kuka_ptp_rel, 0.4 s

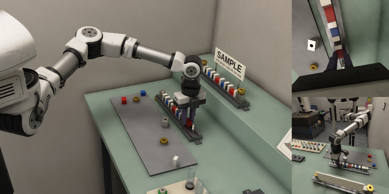R joints -29 103 103 87 76 77 -124, 798 -129 47, 1 -1 -100, 94 -35 1, 19. Torso joints 630. Base. Camera 5 -752 751, 58 63 -52, 74 -67 1

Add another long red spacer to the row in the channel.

PTP_REL {A1 -0.11, A2 -0.56, A3 0.52, A4 -0.16, A5 0.47, A6 -0.53, A7 0.28}
GRIP(11.0)
